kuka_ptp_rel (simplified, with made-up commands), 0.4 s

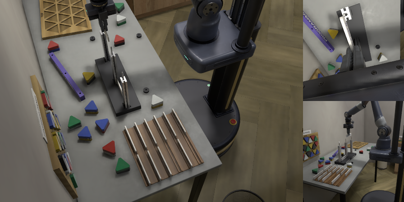R joints 11 29 87 1 64 -101, 492 -82 295, 0 1 -100, -100 1 0, 4. Torso joints 587. Base. Camera 676 913 1167, -21 -53 -82, -93 38 -1

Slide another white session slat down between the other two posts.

PTP_REL {A1 -0.97, A2 2.36, A3 2.83, A4 0.04, A5 -5.19, A6 0.91}
GRIP(0.0)
